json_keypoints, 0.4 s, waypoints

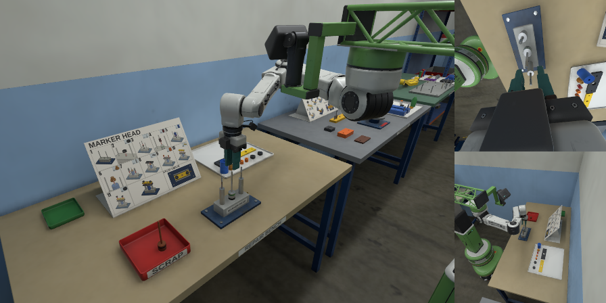R 617 280 999, 0 0 -100, 99 15 0, 29. Base. Camera -83 773 1484, 74 -50 -45, -56 -83 0
{"arm": {"points": [617.0, 279.7, 1118.8, 592.8, 276.3, 998.8, 641.1, 283.5, 998.8]}, "base": [0.0, 0.0, 0.000]}

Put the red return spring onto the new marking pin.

{"arm": {"points": [738.7, 181.7, 1089.7, 714.4, 178.6, 969.7, 762.7, 185.7, 969.7]}, "base": [0.0, -0.1, 0.000]}
